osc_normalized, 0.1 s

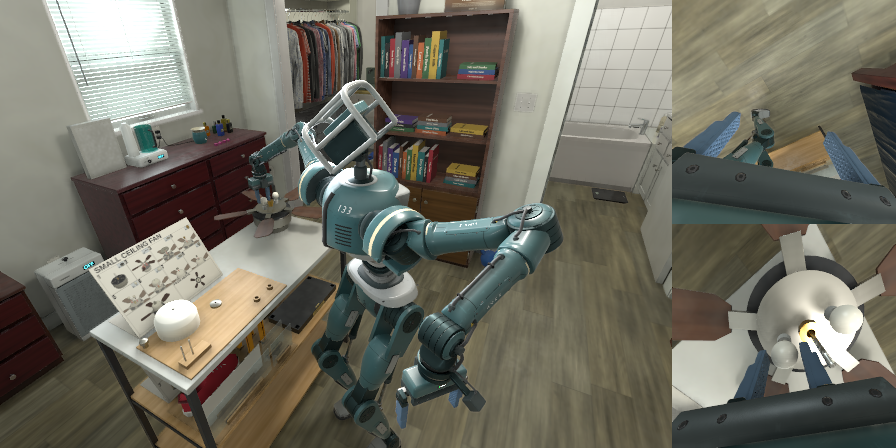R 125 -737 171, -1 -1 -100, -99 -13 1, 40. L 210 528 231, 1 -1 -100, 99 -16 1, 110. Base. Camera 559 822 906, -41 -77 -49, -87 49 -4

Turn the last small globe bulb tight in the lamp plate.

[0.001, -0.001, -0.005, 0.005, 0.006, 0.341, 0.27, 0.000, 0.000, 0.000, 0.000, 0.000, 0.000, -1.00, 0.000, 0.000, 0.000]
